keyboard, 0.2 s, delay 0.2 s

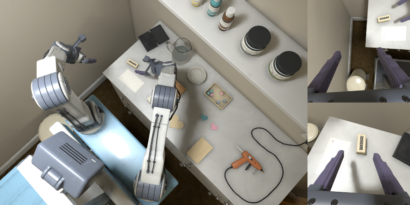R -82 1330 501, -58 73 35, 53 2 85, 65. L -321 1137 484, 17 92 35, 80 8 -60, 80. Camera 1414, -1 97 22, 100 1 0

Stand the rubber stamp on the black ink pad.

-
